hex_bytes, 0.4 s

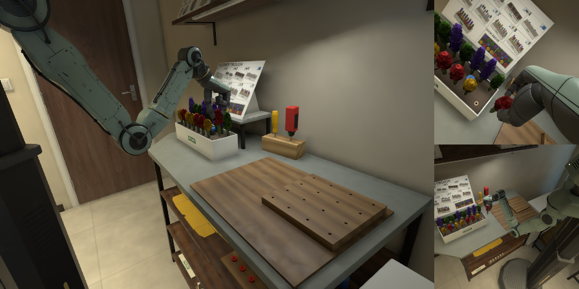R -15 222 958, 0 100 -1, 75 0 66, 20, tips 20 30 149, 20 84 149, 8 54 75, -13 51 68. Base. Camera 446, -3 35 93, 100 8 0

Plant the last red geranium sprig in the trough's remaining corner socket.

A498A3872800800800F50800800800800800800800800800800800800800800800
